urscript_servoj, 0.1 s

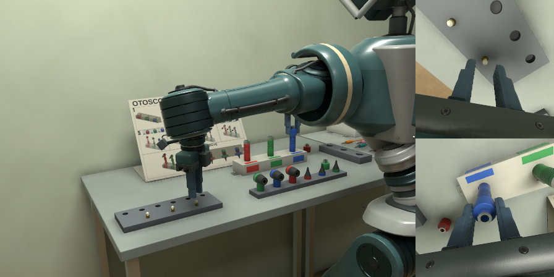R joints 78 23 -77 86 -101 97 67, 499 -76 921, 1 1 -100, 10 100 1, 28. L joints 109 98 -123 124 -100 79 -114, 299 415 859, 0 -1 -100, 62 -79 1, 26. Torso joints 370. Base. Camera -587 796 1248, 87 -42 -24, -44 -89 -5
servoj([1.3700, 0.3951, -1.3380, 1.5050, -1.7671, 1.6979, 1.1727]) # right
rq_move(190) # right
servoj([1.8966, 1.7040, -2.1498, 2.1697, -1.7500, 1.3791, -1.9831]) # left
rq_move(195) # left
set_torso([0.370])
set_base([0.000, 0.000, 0.0000])

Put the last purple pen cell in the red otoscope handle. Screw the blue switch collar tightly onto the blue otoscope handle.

servoj([1.3513, 0.3894, -1.3119, 1.5072, -1.7918, 1.7176, 1.6681]) # right
rq_move(208) # right
set_base([0.000, 0.000, -0.0002])
